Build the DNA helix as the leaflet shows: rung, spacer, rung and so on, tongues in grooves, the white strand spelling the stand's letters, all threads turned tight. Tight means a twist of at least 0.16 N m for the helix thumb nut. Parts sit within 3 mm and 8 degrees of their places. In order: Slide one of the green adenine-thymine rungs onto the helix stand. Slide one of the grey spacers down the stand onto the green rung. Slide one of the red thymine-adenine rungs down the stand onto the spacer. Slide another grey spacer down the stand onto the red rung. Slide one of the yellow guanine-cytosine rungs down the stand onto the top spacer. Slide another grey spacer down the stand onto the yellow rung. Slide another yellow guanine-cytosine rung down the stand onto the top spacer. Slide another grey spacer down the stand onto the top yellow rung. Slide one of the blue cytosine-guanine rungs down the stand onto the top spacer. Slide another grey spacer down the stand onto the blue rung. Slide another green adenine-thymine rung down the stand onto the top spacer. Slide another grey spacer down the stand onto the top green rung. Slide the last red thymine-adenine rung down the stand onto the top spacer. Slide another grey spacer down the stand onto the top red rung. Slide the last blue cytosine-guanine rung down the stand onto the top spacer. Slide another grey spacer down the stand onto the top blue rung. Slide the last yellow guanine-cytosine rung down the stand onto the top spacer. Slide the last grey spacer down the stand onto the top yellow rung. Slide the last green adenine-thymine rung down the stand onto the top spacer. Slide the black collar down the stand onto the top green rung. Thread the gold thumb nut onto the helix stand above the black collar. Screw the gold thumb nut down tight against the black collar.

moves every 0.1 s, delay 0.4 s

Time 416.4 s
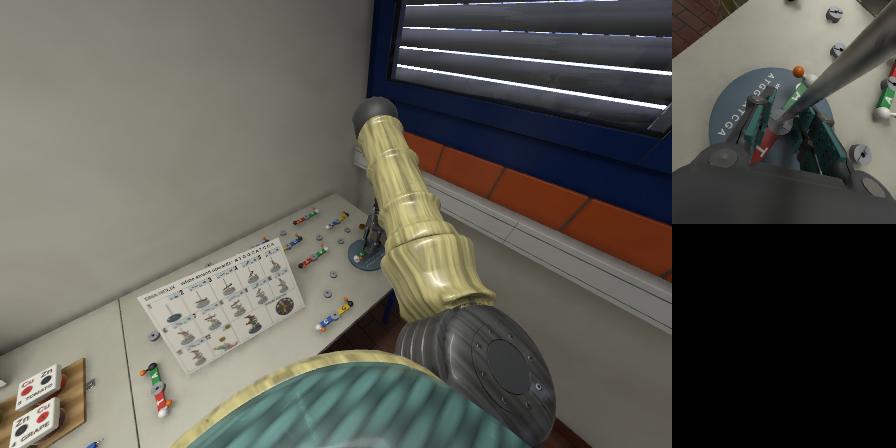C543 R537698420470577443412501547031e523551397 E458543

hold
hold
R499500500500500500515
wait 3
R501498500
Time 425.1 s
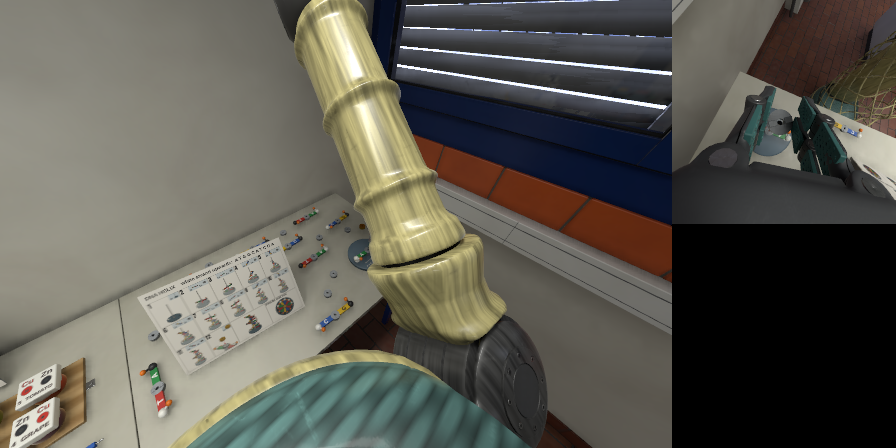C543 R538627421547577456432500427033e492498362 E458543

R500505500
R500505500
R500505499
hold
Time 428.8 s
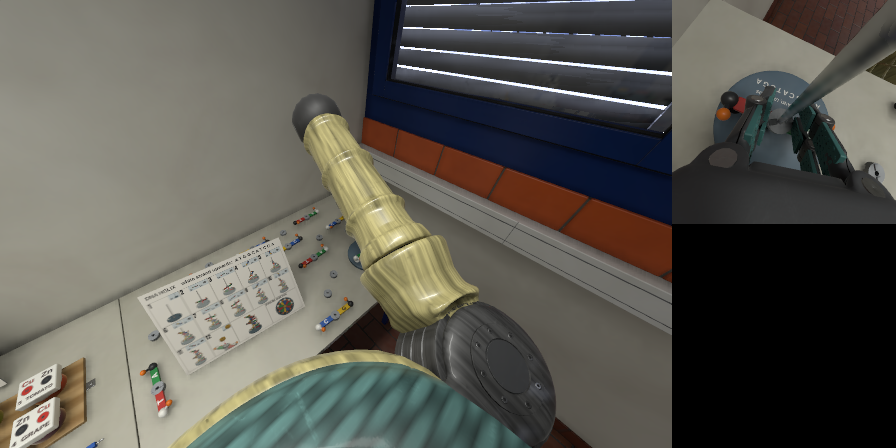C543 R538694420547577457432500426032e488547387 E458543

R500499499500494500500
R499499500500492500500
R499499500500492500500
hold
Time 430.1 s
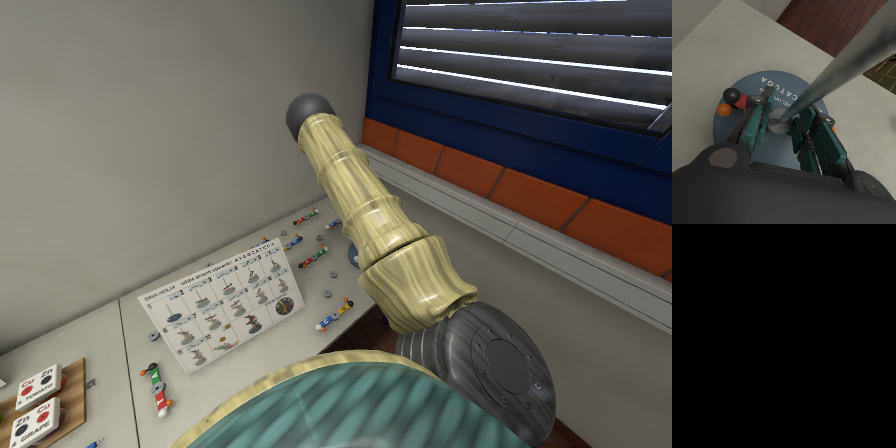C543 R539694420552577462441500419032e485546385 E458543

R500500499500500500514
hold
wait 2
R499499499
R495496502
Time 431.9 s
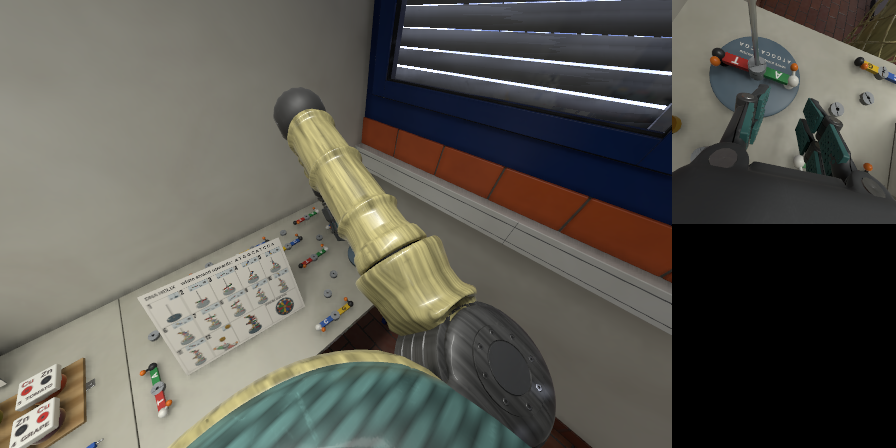C543 R504683427541577450422500437046e478543381 E458543

R447501486500518501500
R447501486499518501500
R447502485499518501500
R447502486500518500500
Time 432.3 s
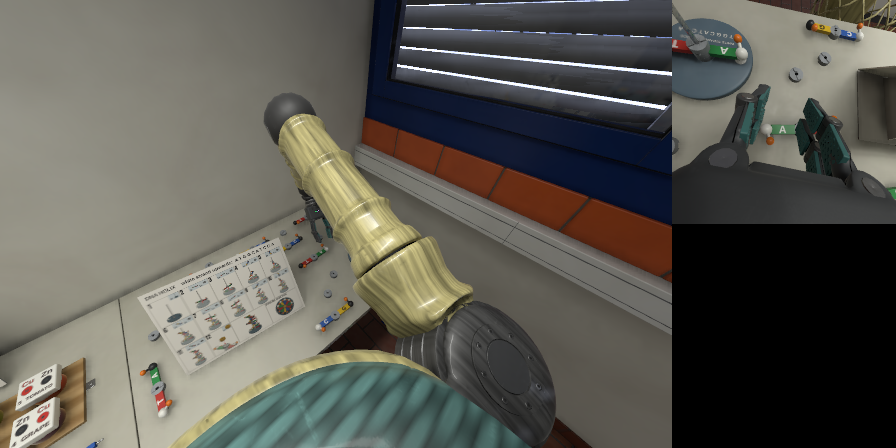C543 R481682422527577442409501459047e472545379 E458543

R447502486500518500500
R448503485500518501500
R448504484500518501500e489502493
R448505485500518501500e487502491
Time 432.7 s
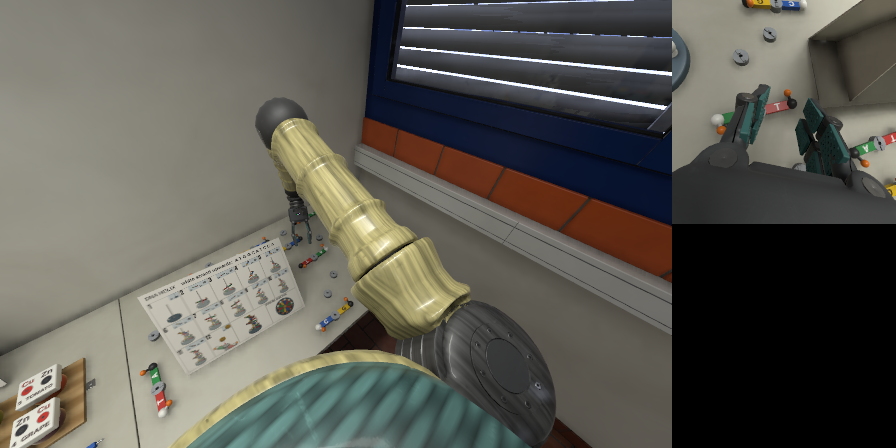C543 R458683417511577437401501484046e468547377 E458543

R447505485500518501500
R448506485500518500500
R449508484500518500500
R454510485500517501500
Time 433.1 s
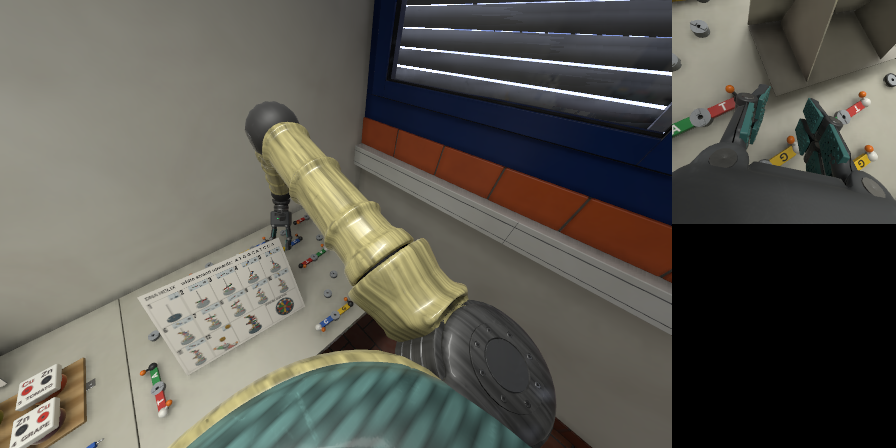C543 R438684411496577436400501507046e465547374 E458543

R461512486500514501500
R472512489500510501500
R483512492e492508495
R491509496501502500500e494507497
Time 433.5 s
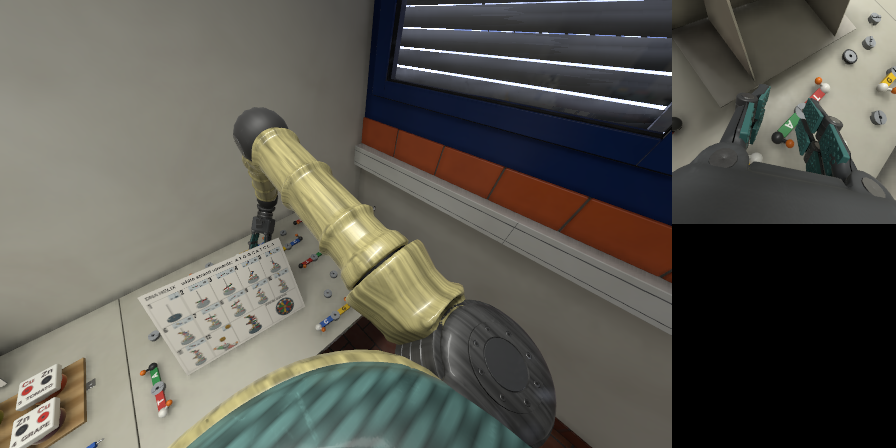C543 R414688405478577440406501534046e458550371 E458543

R496505497e498504500
R499502498e500500500
Re499501500
R500500500
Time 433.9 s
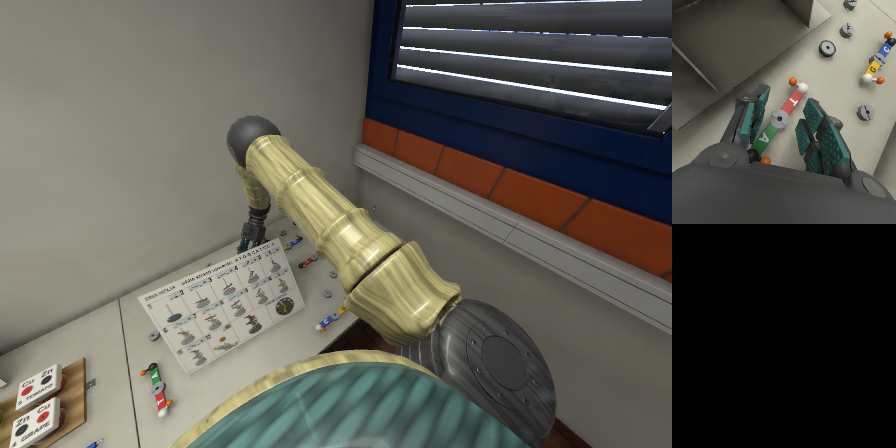C543 R405693401473577442410500543047e455553369 E458543

hold
hold
R499506498
R498514495
R497518495
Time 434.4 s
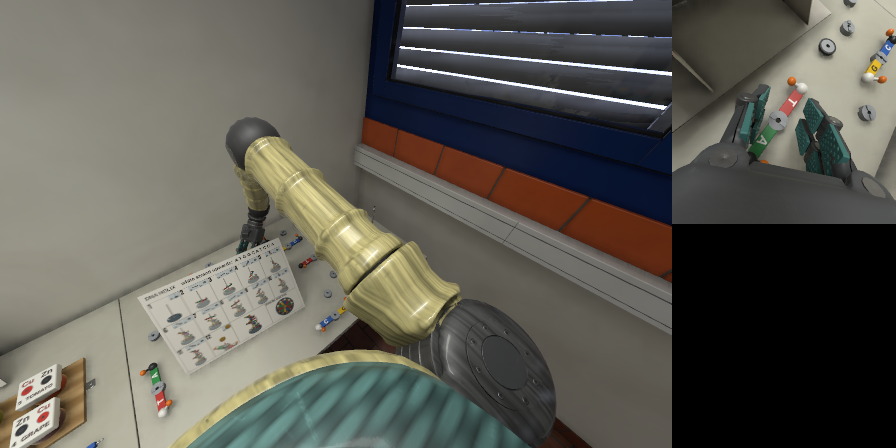C543 R404693401473577442410500543047e455553369 E458543

R498517497
R499515498
R500512499
R500507500
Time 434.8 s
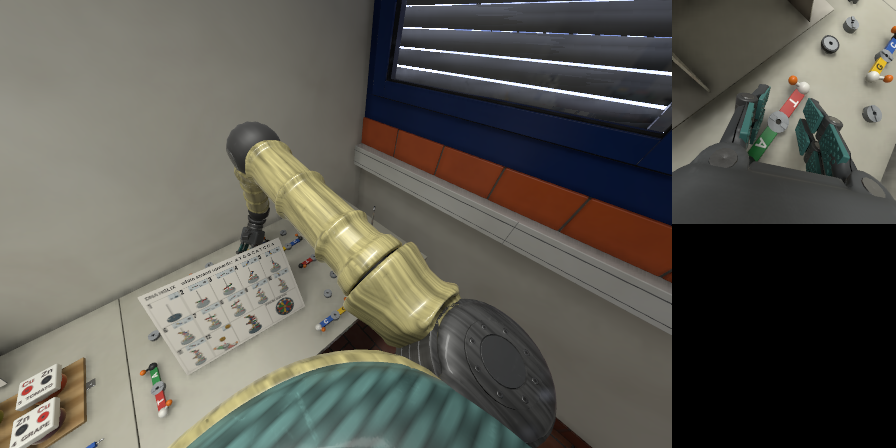C543 R404698400473577442410500543046e454557369 E458543

R500504500
R500502499
hold
hold
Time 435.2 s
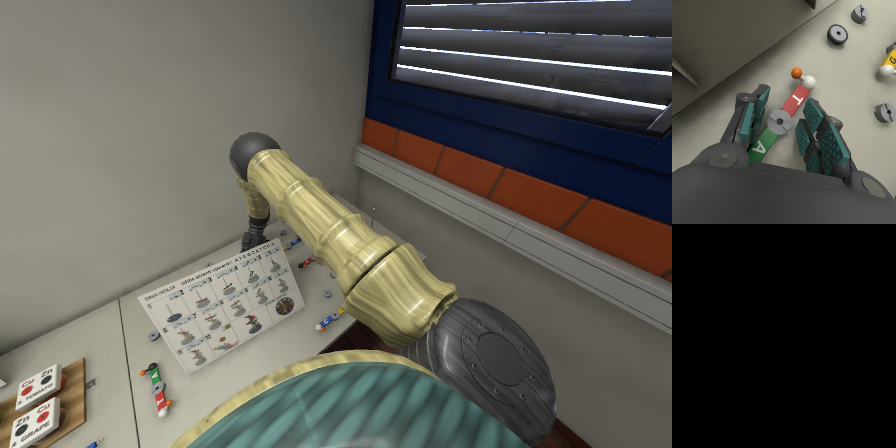C543 R403703399473577442410500543047e454562370 E458543

R500500500500500500460
R500500500500500500460
R500500500500500500460
R500499500500500500490
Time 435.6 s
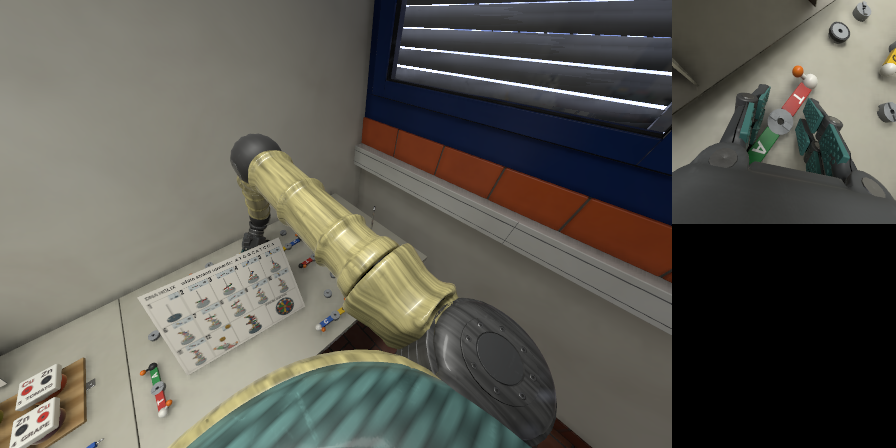C543 R403704399473577442410500543047e454562370 E458543

R500499499500500500490
R500500499500500500490
hold
hold
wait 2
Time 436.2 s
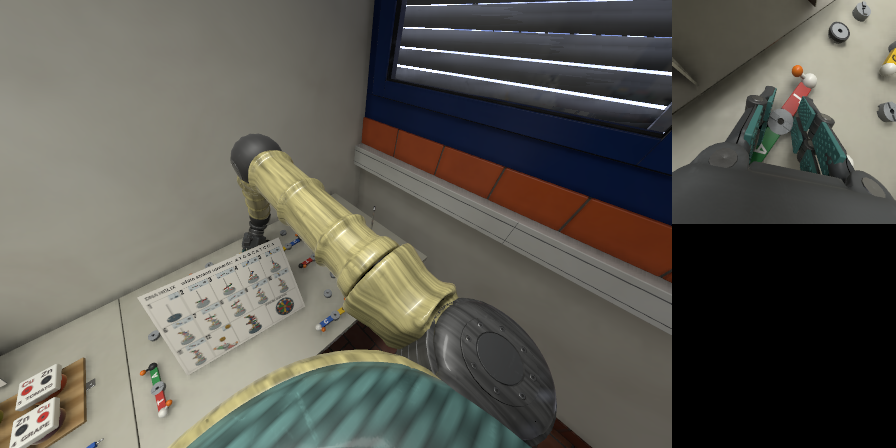C543 R403704399473577442410500543032e454562370 E458543

R500494500
R500486500
R501474501e499478495
R503464502500499500500
R508457507500497500500
R516454513499495500500
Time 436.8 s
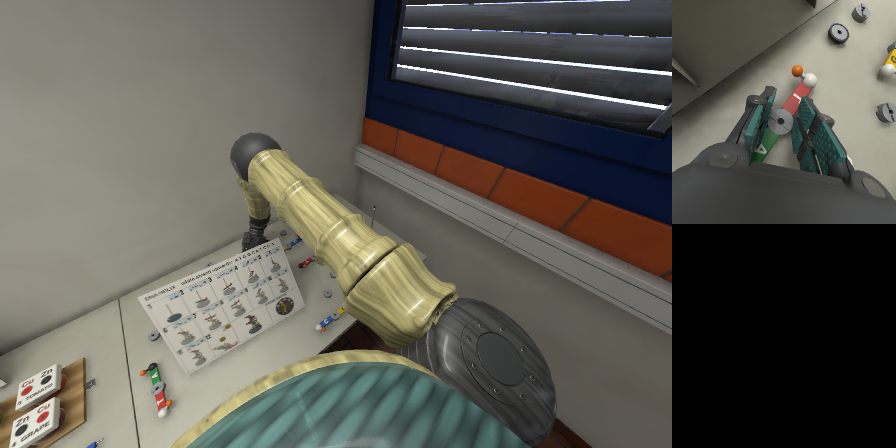C543 R404701399473577442410500543032e454560369 E458543

R523454519499494500500
R528458521499494500500e513474501
R533461522500494499500
R535463522500494499500
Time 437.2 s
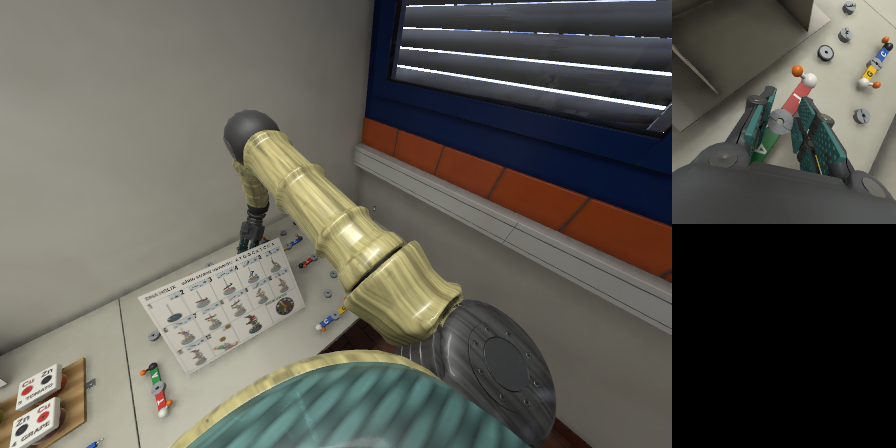C543 R406687402474577442409500541032e455550368 E458543

R537465522500493500500
R539467521499494500500
R541469520499494499500
R543470519500494499500e519483503
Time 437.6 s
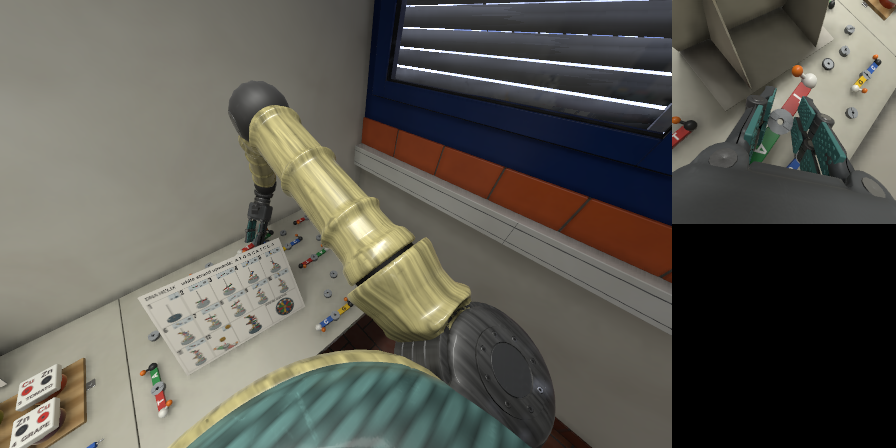C543 R421667412480577440405500532032e464535369 E458543

R544471517500494500500e519483503
R545472515500494500500
R547473515500494499500
R548475513499494499500
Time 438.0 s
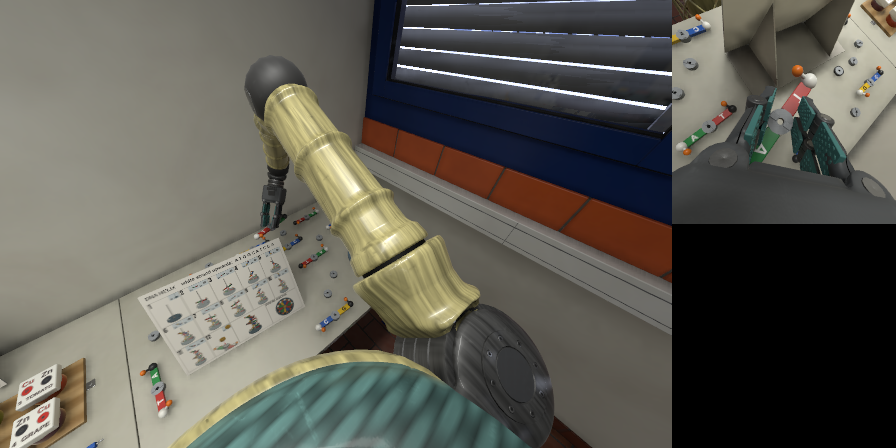C543 R436655419484577438403500524032e471528371 E458543

R549475512499494499500
R550477509500494499500
R551478507500494499500e520485500
R551479505500493500500e520485499
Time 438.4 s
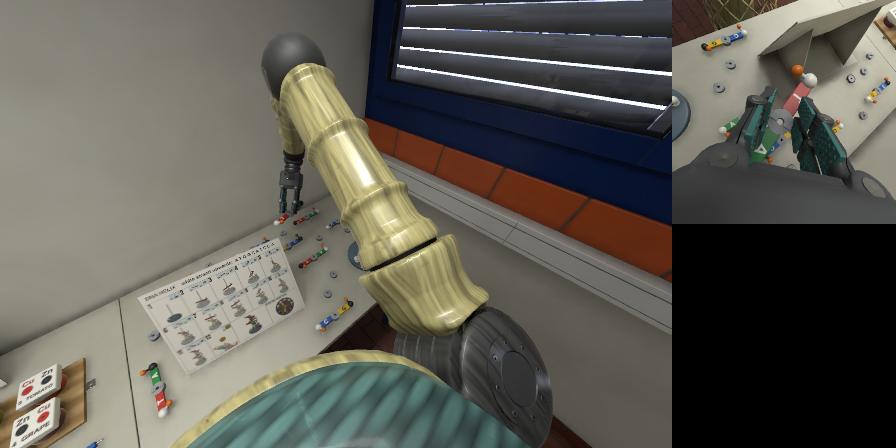C543 R458641426490577437401500515032e483518373 E458543

R552481503500493500500e521485499
R553482502500494499500
R554484500500494499500
R554486497500494499500
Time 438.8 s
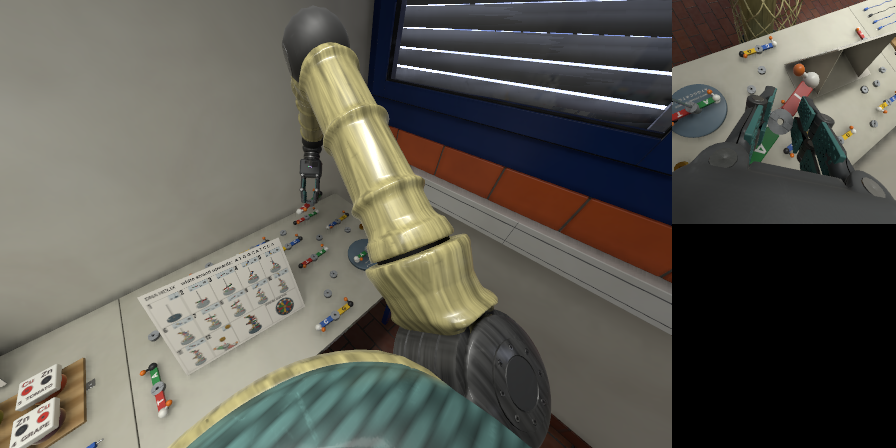C543 R480632429495577436400499506031e493511373 E458543

R554488494500494499500
R554491492500494499500
R554494490500494499500
R553497488500494499500
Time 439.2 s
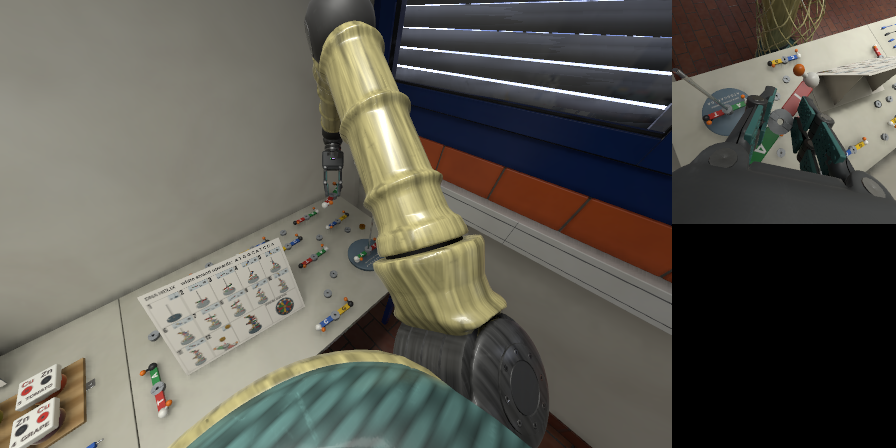C543 R503625429501577436400500498031e503504372 E458543

R545502487500495499500
R535506488499496500500e510498500
R524509491e505502502
R513510494500499499500e503502503
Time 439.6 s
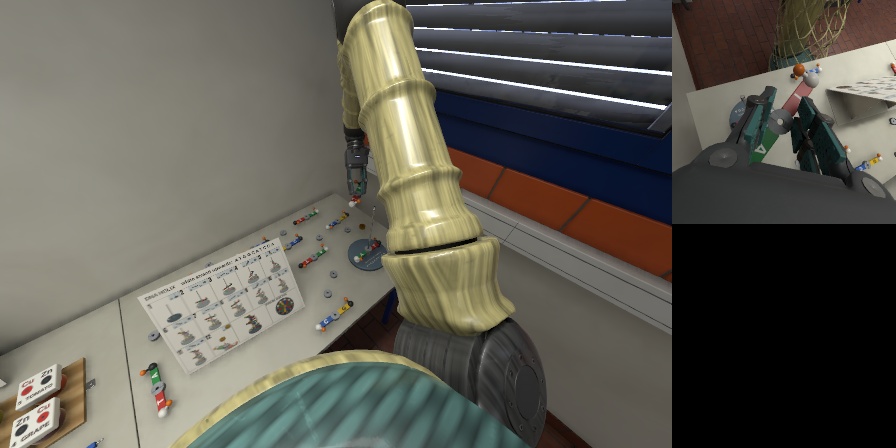C543 R526622425506577436401500490031e513498371 E458543

R506508497
R503505498
R501502499
R500501499
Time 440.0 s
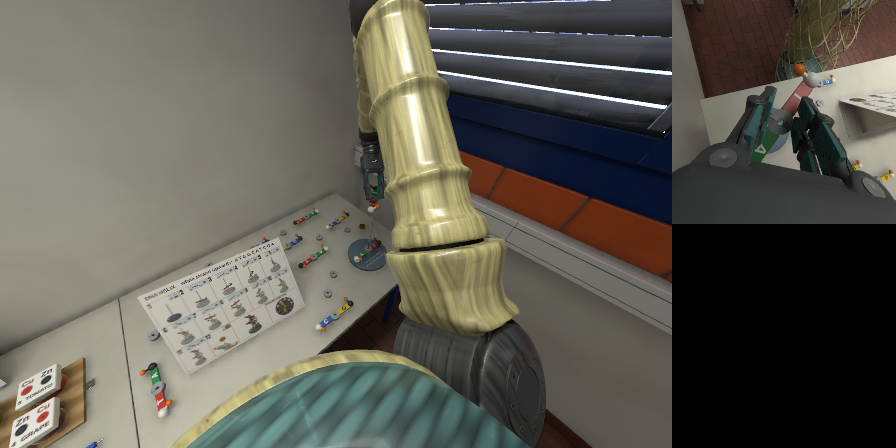C543 R537626421509576436401500486031e517498371 E458543

hold
hold
hold
R499500498500499500500
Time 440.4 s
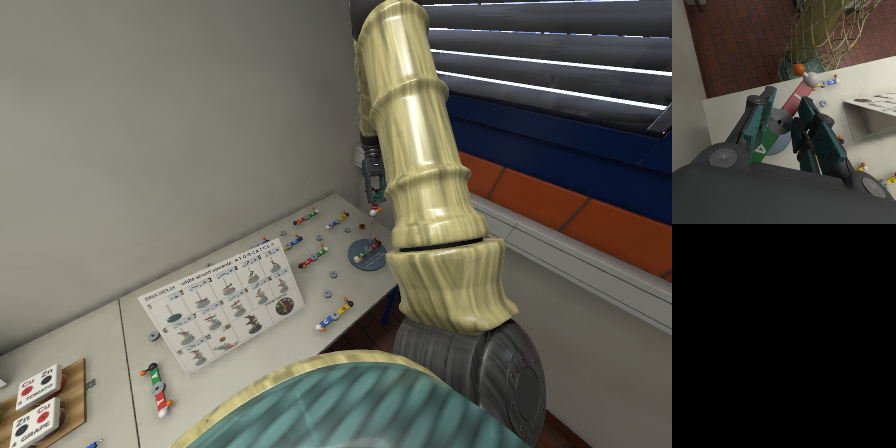C543 R538627421509577436401500486031e517499372 E458543

R499501497500498500500
R499503497
R499505498
R499505499
R499505500
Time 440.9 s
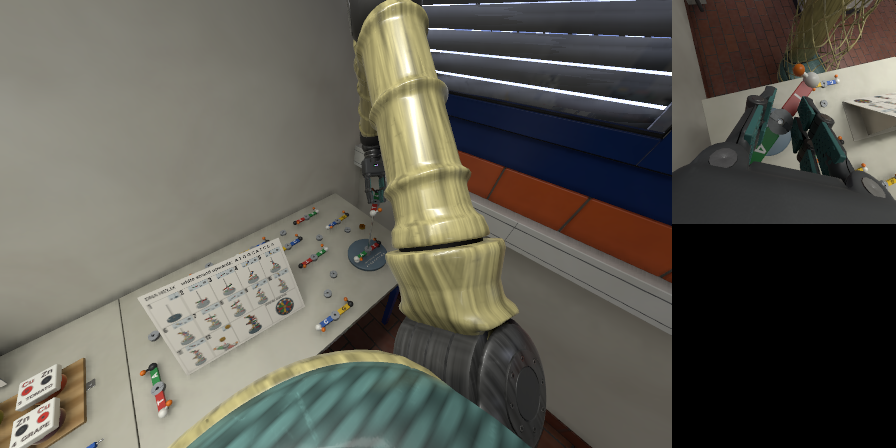C543 R538628420510577436401500485031e517499372 E458543

R499505499
R500504499
R500502499
hold
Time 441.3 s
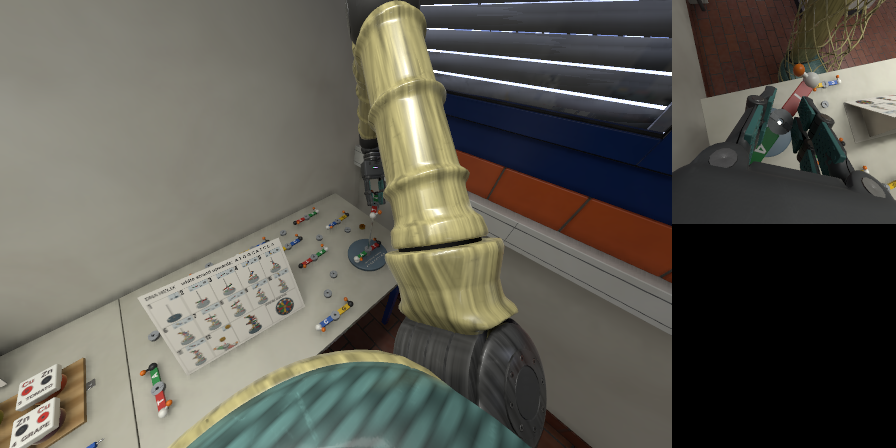C543 R538630420510576436401500484031e517500373 E458543

hold
hold
R499502499
R499506499
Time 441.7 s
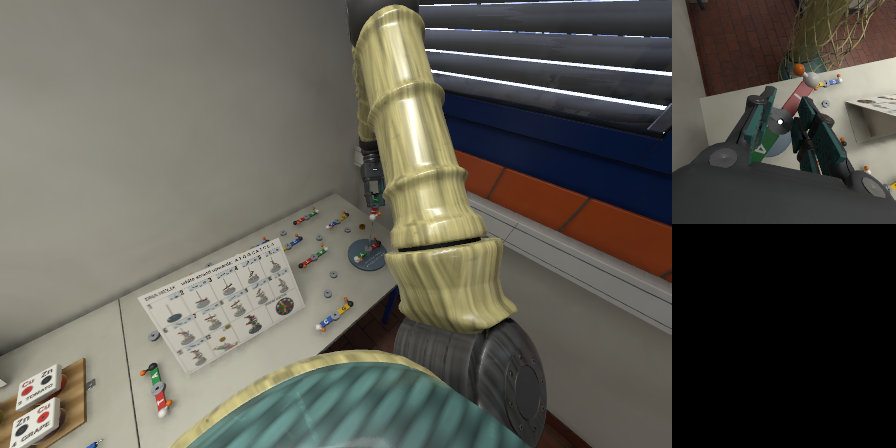C543 R538632420510577436401500484031e517501373 E458543

R500509500
R500510500
R500513499
R500517499
R499524499
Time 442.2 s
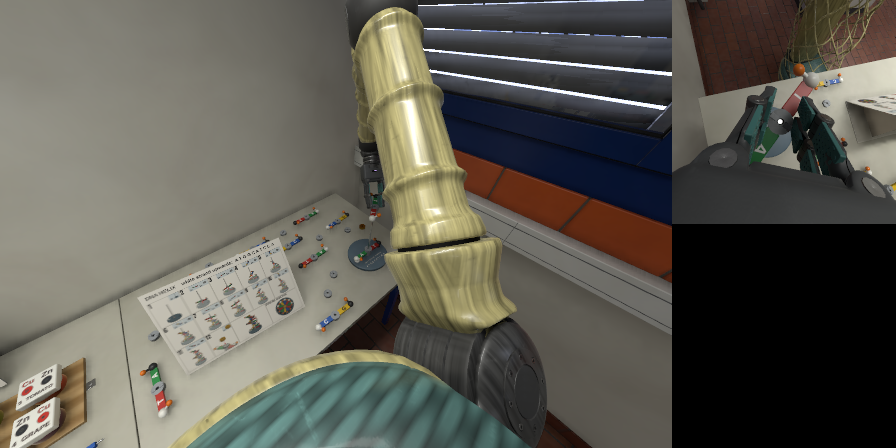C543 R538634420510576436401500484031e517502374 E458543

R499531500
R499537500
R500539499
R500539499
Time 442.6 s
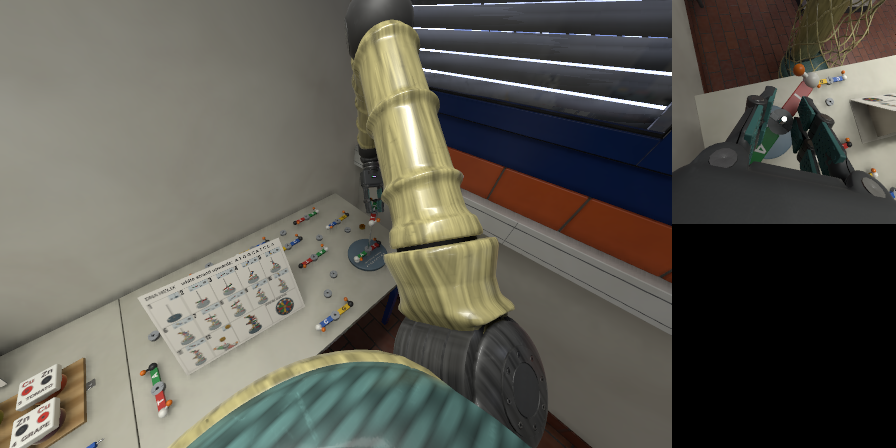C543 R538642420510576436401500484031e517507378 E458543

R499538499
R499538500
R499539500
R499540499
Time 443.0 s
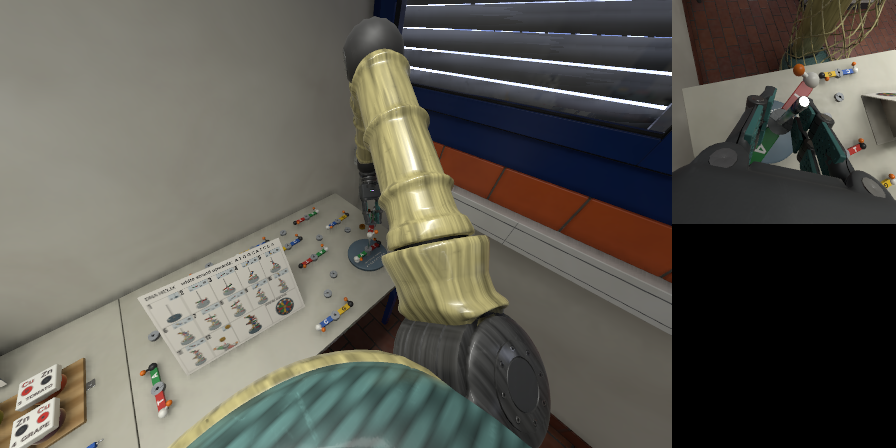C543 R538659420510576436401500484031e516519384 E458543

R499538499
R500533500
R499527500
R499519499
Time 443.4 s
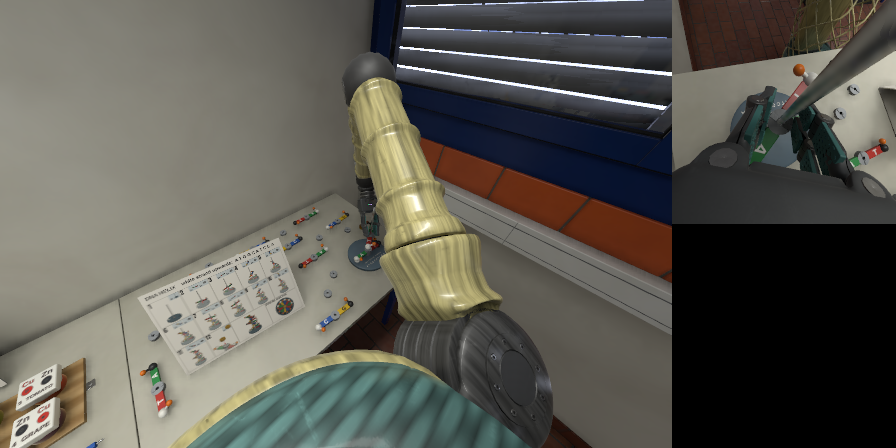C543 R538676420511576436401500484031e516532390 E458543

R499513499
R499507500
R499504500
R499503499
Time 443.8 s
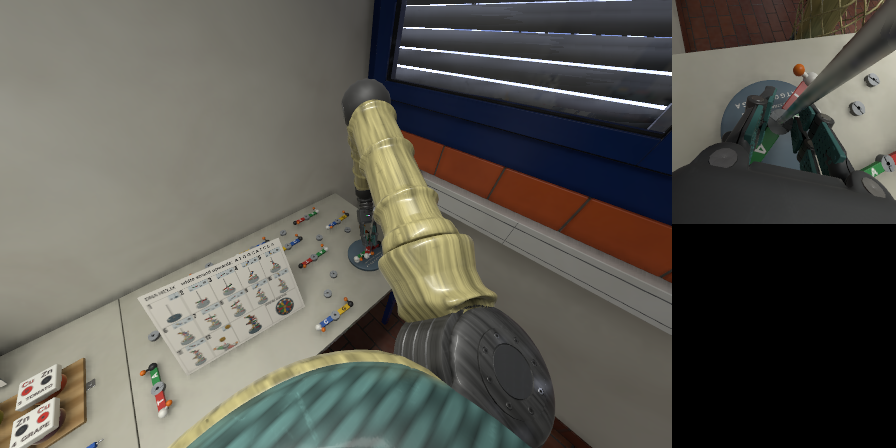C543 R538689420511576436401501484031e516542394 E458543

R499502499
hold
hold
R500500500500500500500
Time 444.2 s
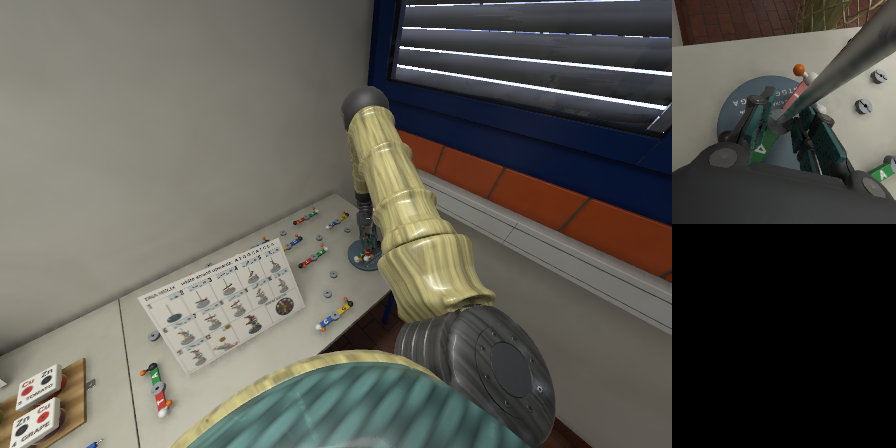C543 R538692420511577437401501484031e516545394 E458543

hold
hold
hold
R499500500500500500515
hold
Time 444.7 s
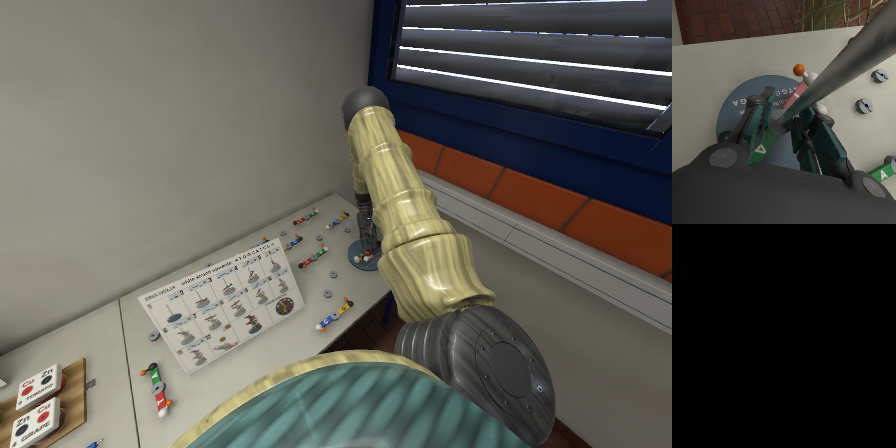C543 R538692420511577437401501484031e516545394 E458543

hold
hold
R500497501
R499492507
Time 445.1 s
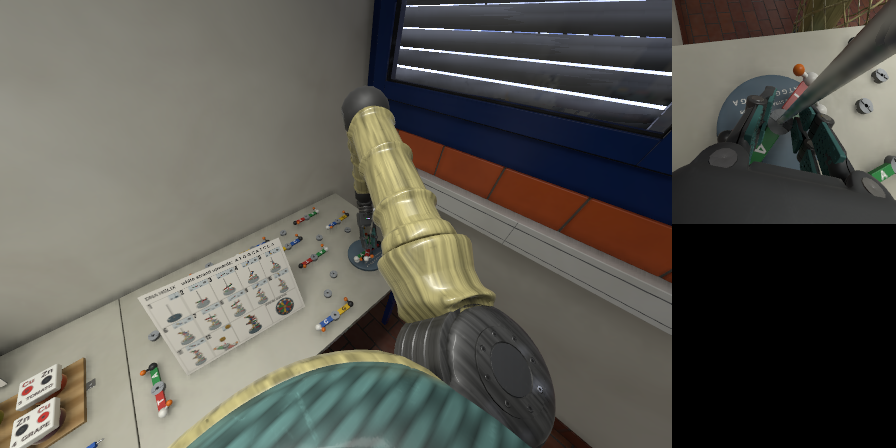C543 R538692420511577437401501484043e516545394 E458543

R497486516
R495479524
R491474530
R484474533500499500500
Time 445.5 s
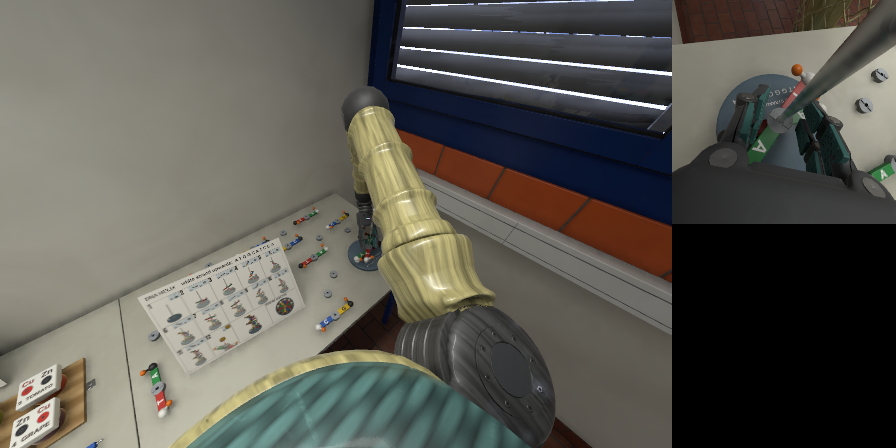C543 R538691421511577437401501484047e516544394 E458543

R474478533500498500500
R462488527500498500500
R453498521500497500500
R448504516500497500500
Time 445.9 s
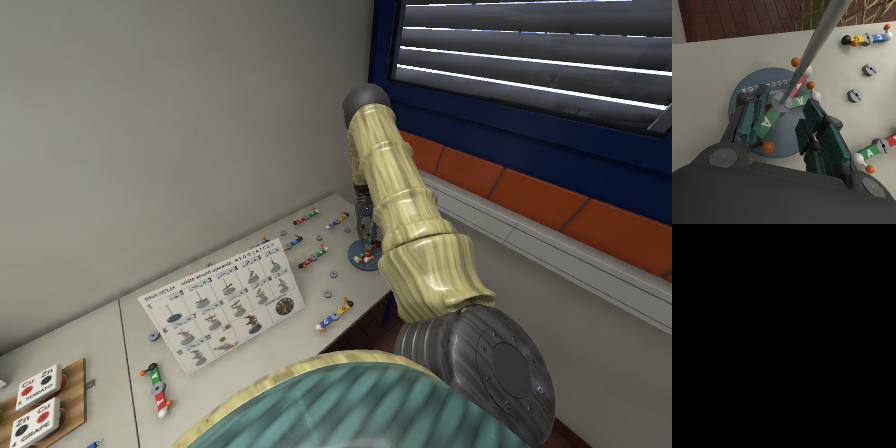C543 R535682432511577437401500484047e516543394 E458543

R448507513500498500500
R449509511500498501500
R449512510500498501500
R450515508500498500500
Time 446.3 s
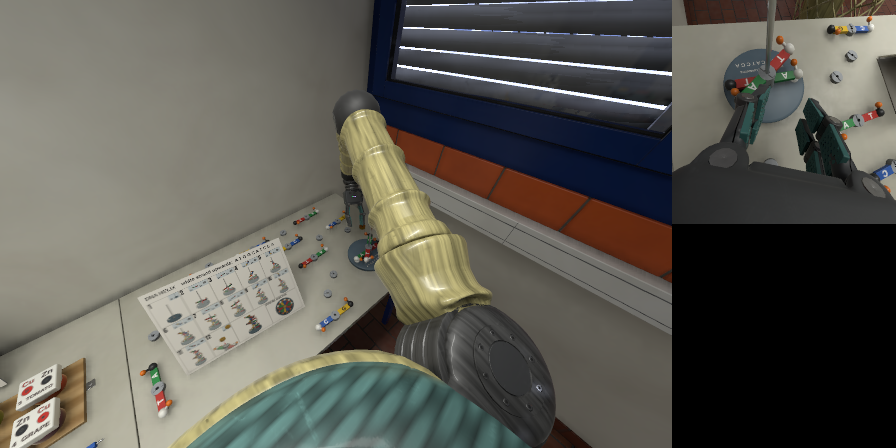C543 R521678443513577437402500481047e509548394 E458543

R453517506500498500500
R460519503500498501500
R470519501501498501500
R482517499
